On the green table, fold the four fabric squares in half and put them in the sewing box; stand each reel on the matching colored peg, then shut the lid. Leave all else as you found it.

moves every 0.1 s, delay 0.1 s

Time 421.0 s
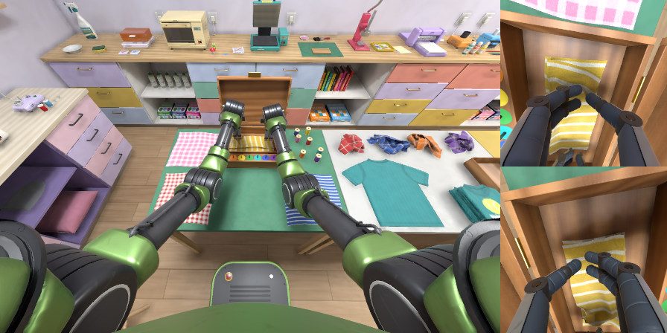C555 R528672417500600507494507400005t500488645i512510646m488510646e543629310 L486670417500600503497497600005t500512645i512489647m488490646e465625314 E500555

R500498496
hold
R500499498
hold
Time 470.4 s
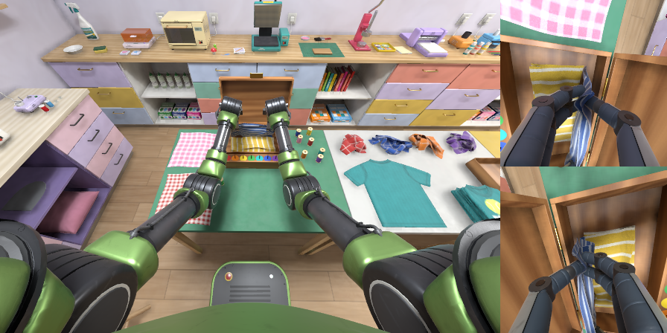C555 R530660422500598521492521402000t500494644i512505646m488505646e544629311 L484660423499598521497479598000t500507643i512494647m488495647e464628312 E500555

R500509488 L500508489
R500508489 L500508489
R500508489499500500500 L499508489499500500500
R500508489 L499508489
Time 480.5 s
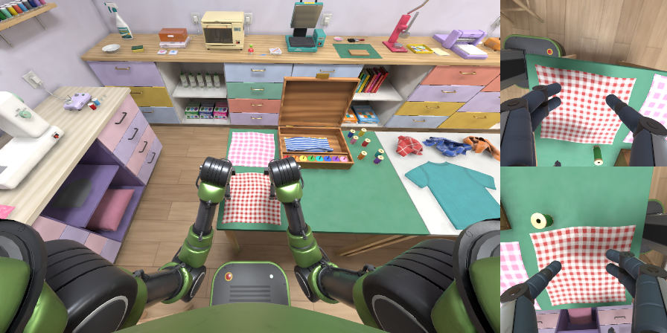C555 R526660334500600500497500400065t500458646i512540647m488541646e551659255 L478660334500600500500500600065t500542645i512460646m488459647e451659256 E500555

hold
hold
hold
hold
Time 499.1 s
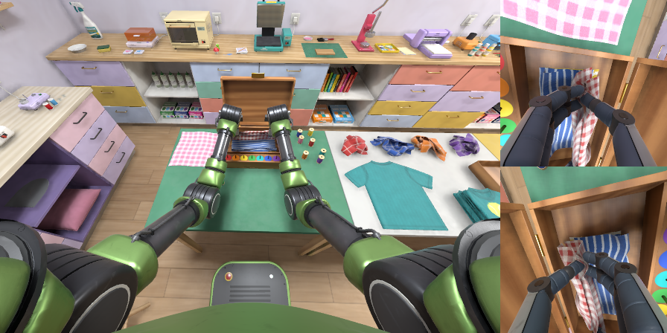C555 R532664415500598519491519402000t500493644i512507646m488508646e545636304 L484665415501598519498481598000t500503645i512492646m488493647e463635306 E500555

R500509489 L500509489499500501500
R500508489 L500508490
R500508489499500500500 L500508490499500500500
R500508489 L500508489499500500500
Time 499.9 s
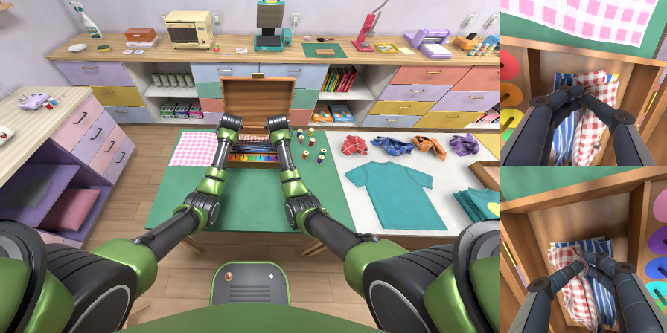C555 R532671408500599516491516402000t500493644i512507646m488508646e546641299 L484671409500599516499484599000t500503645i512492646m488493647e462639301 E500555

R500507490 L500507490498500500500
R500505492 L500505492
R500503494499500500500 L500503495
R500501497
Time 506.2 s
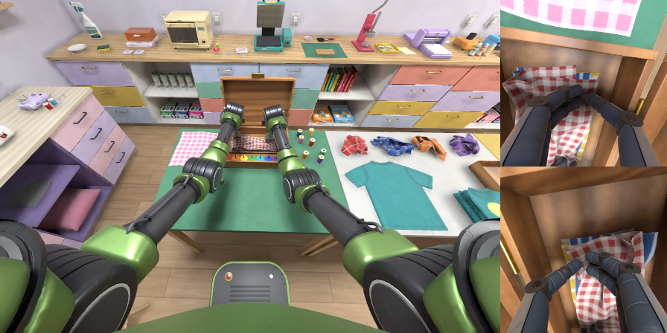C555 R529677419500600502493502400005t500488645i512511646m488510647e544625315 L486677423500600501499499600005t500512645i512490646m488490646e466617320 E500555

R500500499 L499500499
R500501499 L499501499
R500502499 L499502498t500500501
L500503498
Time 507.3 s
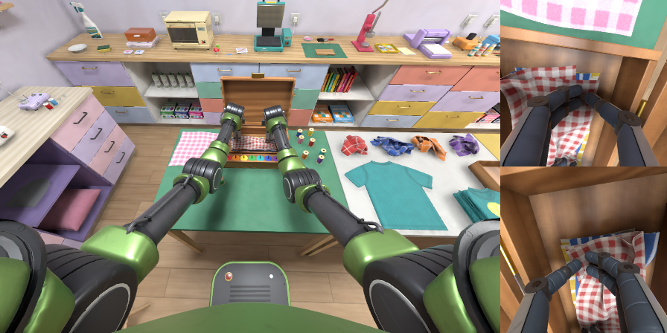C555 R529678419500600502493502400005t500488645i512510647m488510647e544625315 L486678423500600501499499600004t500511646i512490646m488490646e466617321 E500555

L498500497
L496500496t500502500
L495500495
L495500494
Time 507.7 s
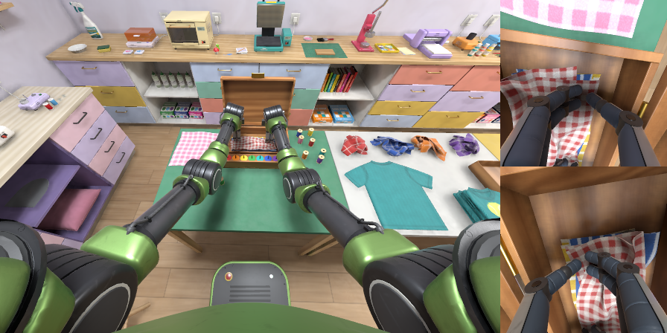C555 R529678419500600502493502400005t500488645i512510647m488511646e544625315 L485678422500600501499499600006t500513645i512490646m488490646e465618319 E500555

L495499494t500499500
L495499494
L494500494
Ri500501500 L494500494
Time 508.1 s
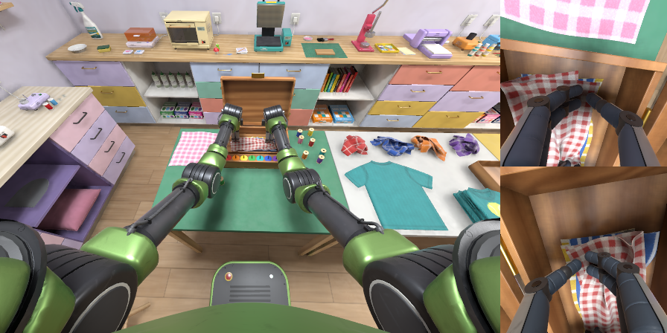C555 R529678419500600502493502400005t500488645i512510647m488511646e544625315 L483678420500600501499499600005t500512645i512490646m488490646e464621318 E500555

L495500495i500499501
L496500495
hold
Li500498501
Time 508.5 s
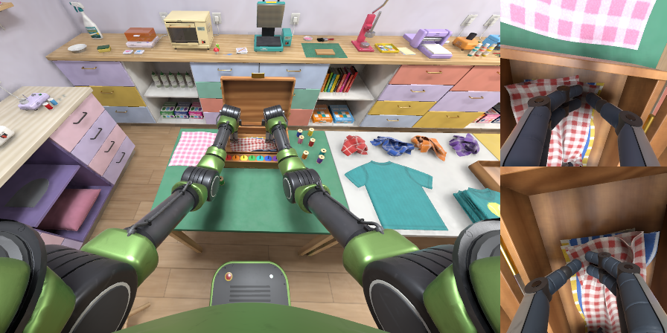C555 R529678419500600502493502400005t500488645i512511647m488511646e544625315 L482678419500600501499499600004t500512645i512491646m488490646e463623316 E500555

Lm500499501
Rt500499501m500500501
Li500497501
Lm500498501
Rt500495500i500505500m500505500 L499499498t500504500i500493501m500494501
R500498499t500487500i500513500m500513500 L499497498t500512500i500485500m500485500
R500495498t500485500i500515500m500515500 L499494498t500511500i500483500m500484500
R500488498t500487500i500514500m500514500 L500488498t500507500i500485499m500486499
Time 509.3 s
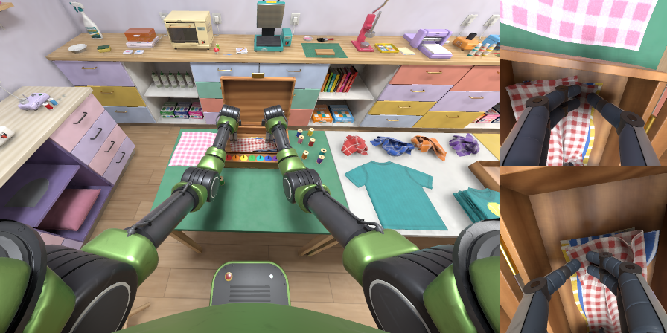C555 R529677419500600502493502400018t500481646i512517646m488517647e544625315 L481678419500600500499500600019t500518646i512482647m488483647e463624316 E500555

R500482496t500497500i500504500m500504500 L500482497i500496500m500496500
R500478494t500502500i500498500m500498500 L501478495i500503500m500502500
R501478491501500500500t500504500 L501478491i500505500m500504500
R501479487i500497500 L501478488501500500500i500504500m500504500
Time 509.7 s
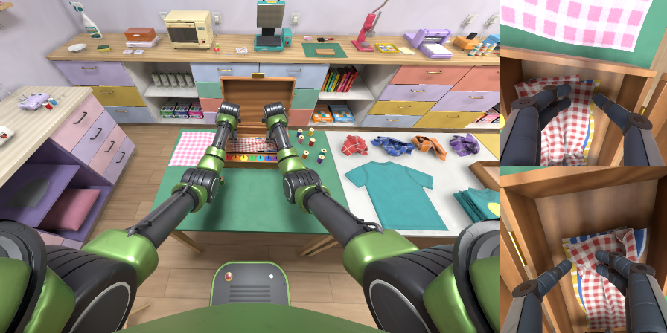C555 R529672418500600502493502400033t500475646i512524646m488524647e544626314 L481673418500600501499499600031t500522646i512474647m488475646e463624315 E500555

R502480484501500500500t500502500 L501480485502500500500m500502500
R502481482501500500500 L501481483502500500500
R502481482502500500500 L501482483502500500500i500501500
R501483483 L501482484502500500500
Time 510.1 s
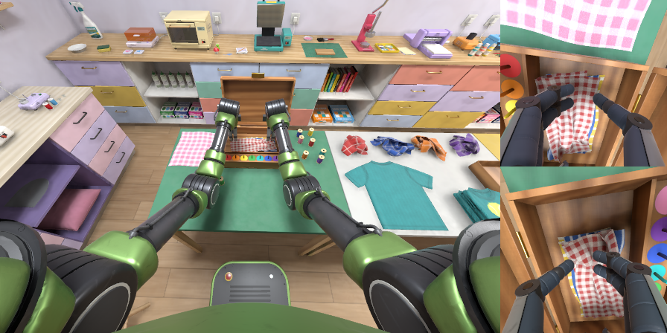C555 R530664412500600504493504400027t500478646i512522646m488522647e544631309 L482664413500600503499497600027t500522646i512478646m488478646e463630310 E500555

R501484485501500500500 L501484486502500500500
R501488488 L501488489
R501491491 L501492492
hold
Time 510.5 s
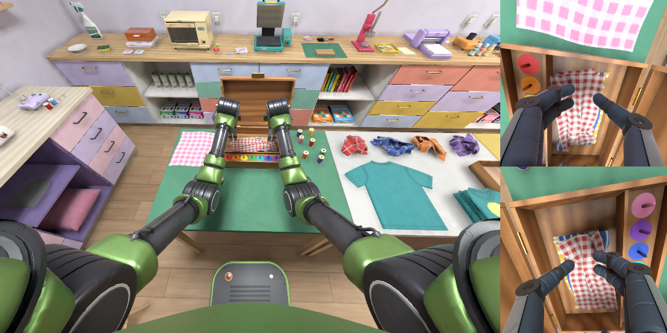C555 R530659408500600505493505400027t500478646i512522646m488522647e545634307 L482659408500600505499495600027t500522646i512479646m488479646e463633308 E500555

R500498497500500500500
R500499499
hold
hold
B500503500
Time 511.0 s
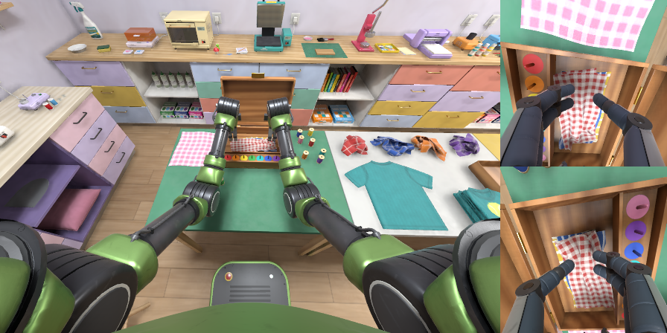C555 R530659407500600505493505400027t500478646i512522646m488522647e545634306 L482659408500600505499495600027t500522646i512479646m488479646e463633308 E500555

B500511500
B500522500
B500533499
B501544499
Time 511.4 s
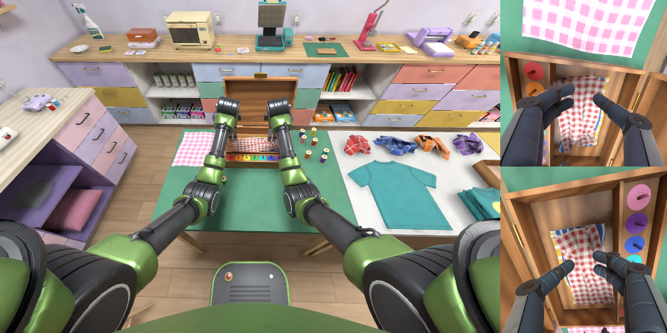C555 R529659407499600505493505400027t500478646i512522646m488522647e543634306 L481659408499600505499495600027t500522646i512479646m488479646e461633308 E500555

B501552500
B501558500
B500562499
B500565499
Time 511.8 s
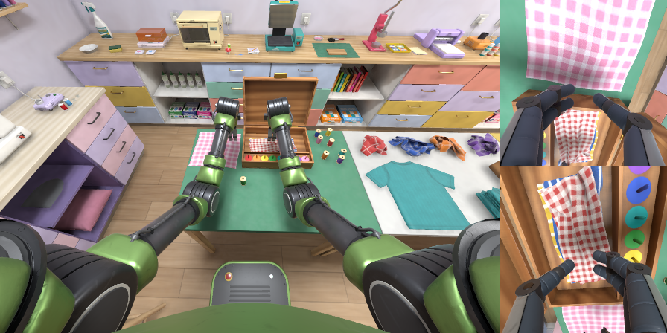C555 R530659407500600505493505400027t500478646i512522646m488522647e544634306 L482659408500600505499495600027t500522646i512479646m488479646e463632308 E500555

B501564499
B501562499
B501558500
B500552500
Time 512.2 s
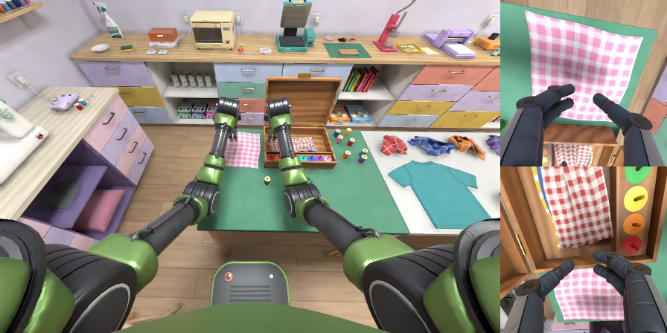C555 R531659407500600505493505400027t500478646i512522646m488522647e548634306 L483659408500600505499495600027t500522646i512479646m488479646e467632308 E500555

B500543500
B500533500
B501523500
L503499499 B501512499
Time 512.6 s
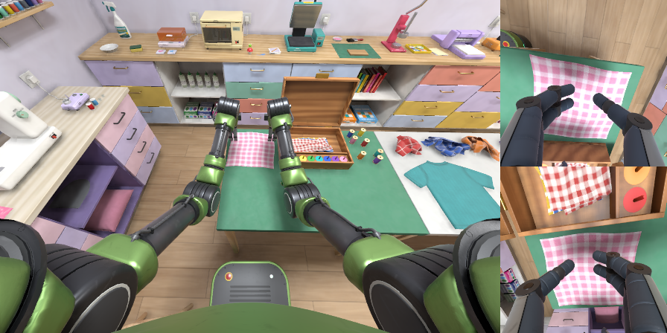C555 R531658407500600505493505400027t500478646i512522646m488522647e546634306 L483659408500600505499495600027t500522646i512479646m488479646e464632308 E500555

hold
hold
hold
hold
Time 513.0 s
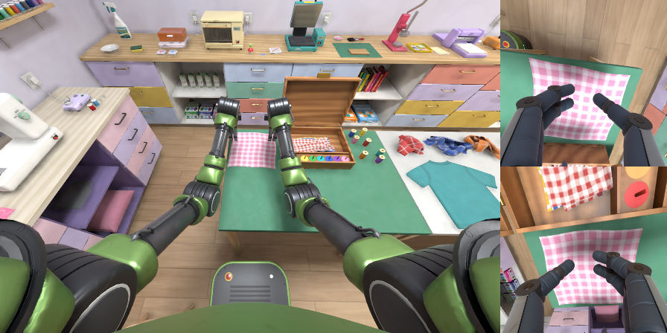C555 R530659407500600505493505400027t500478646i512522646m488522647e544634306 L482659408500600505499495600027t500522646i512479646m488479646e462633308 E500555

hold
hold
hold
hold
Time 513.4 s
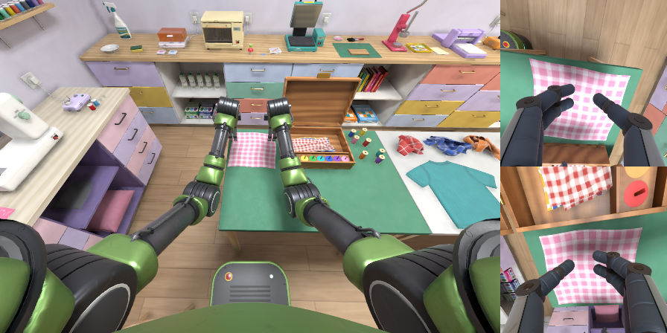C555 R530659407500600505493505400027t500478646i512522646m488522647e545634306 L482659408500600505499495600027t500522646i512479646m488479646e463633308 E500555

Rt500499500 Lt500501500i500499500m500499500
R500502498t500491500i500509500m500509500 L500502499t500509500i500490500m500491500
R500505498t500482500i500517500m500517500 L500505499500501500500t500518500i500482500m500482500
R500511498499500500500t500482500i500518500m500518500 L500511499499501500500t500518500i500482500m500482500
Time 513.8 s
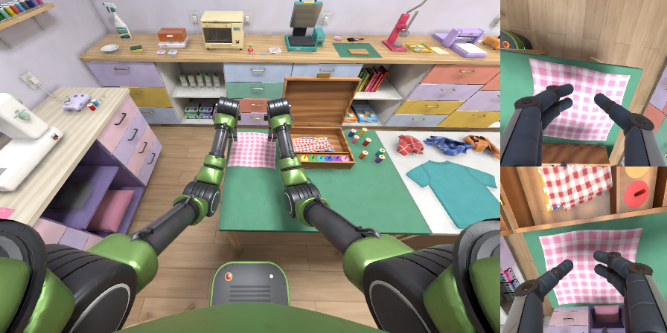C555 R530659407500600505493505400035t500473646i512525646m488525647e544634306 L482659408500600505499495600035t500527646i512474647m488474647e463633308 E500555

R500515497 L500515500499502500500
R500518497498500500500 L500518500498502500500
R500519497498500500500 L500519500498502500500
R501519497498500500500 L500518500498502500500
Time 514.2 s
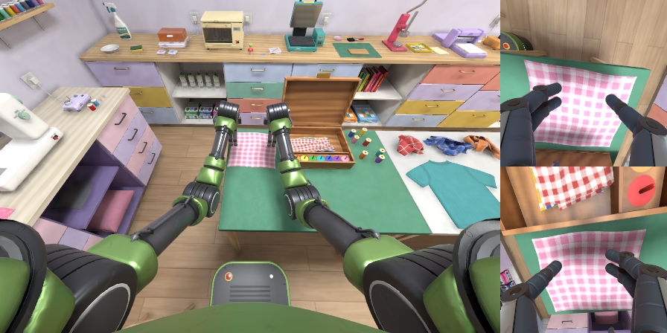C555 R530666406500600503493503400065t500458646i512540646m488540647e545635305 L482666408500600503501497600065t500542646i512459647m488459646e462633307 E500555

R501519496 L500518499499502500500
R501519496499500500500 L500518500499502500500
R500519497499500500500 L500519499499502500500
R500519498499500500500 L500519500
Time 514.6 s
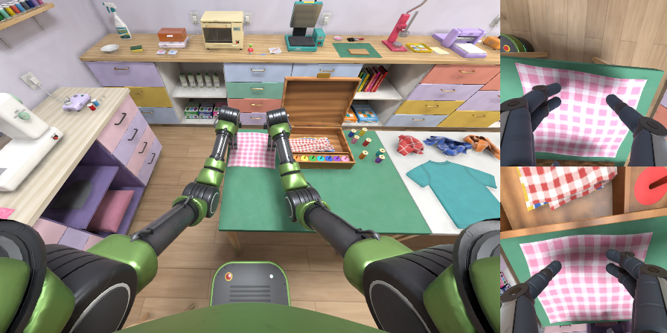C555 R531672405500600501493501400065t500458646i512540646m488541647e545636304 L482672408500600501504499600066t500542646i512459646m488459646e462633307 E500555

R500517498 L499518499
R500514498 L499515499
R500510499 L499511498500500500500
R500507499 L500507499
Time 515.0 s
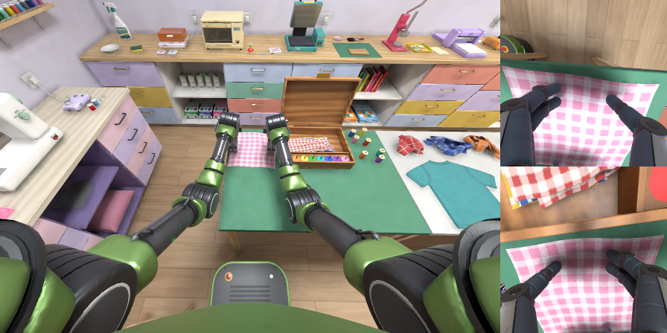C555 R531679405500600500493500400065t500458646i512540646m488541647e545637303 L482679408500600500504500600066t500542646i512459646m488459646e462634307 E500555

R500506499 L500505499
R500504499 L500504499
R500503499 L500503499
R500502499 L500502499
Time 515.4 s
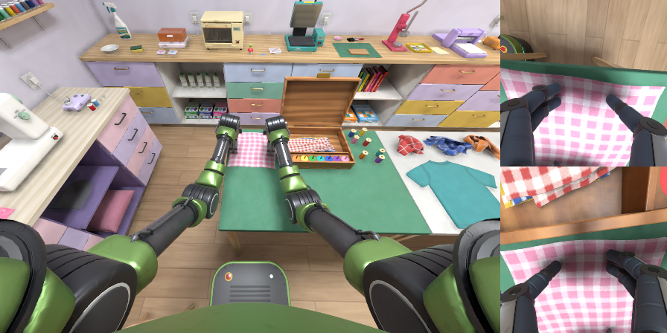C555 R531681405500600500493500400065t500458646i512540646m488541647e545638302 L482681408500600500504500600066t500542646i512459646m488459646e462634306 E500555

L500501499
R500502499
hold
hold
Rt500505500i500495500m500495500 Lt500495500i500505500m500505500
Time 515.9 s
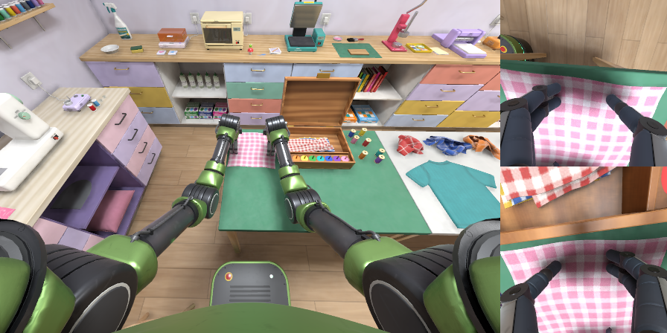C555 R531681405500600500493500400066t500458646i512541646m488541647e546637303 L482681409500600500505500600066t500542646i512459646m488459646e462634307 E500555

hold
Lt500495500m500505500
Rt500505500i500495500m500495500 Lt500495500i500505500m500505500
Rt500505499i500495500m500495500 Lt500495500i500505500m500505500
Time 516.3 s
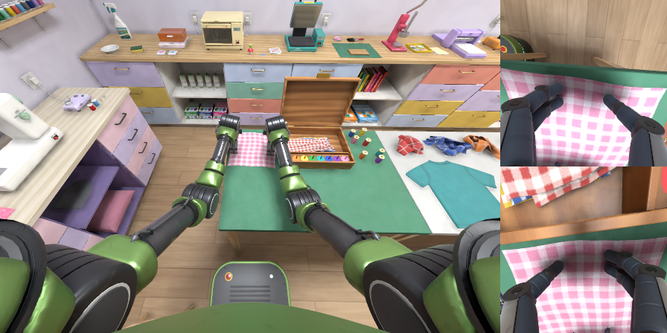C555 R531681405500600500493500400057t500462646i512537646m488537647e546637303 L482681409500600500505500600056t500537646i512463646m488463646e462634307 E500555

Rt500505499m500495500 Lt500495500i500505500m500505500
Rt500505500i500495500m500495500 Lt500495500i500505500m500505500
Rt500505500m500495500 Lt500495500i500505500m500505500
Rt500504500i500495500m500495500 Lt500495500i500505500m500505500
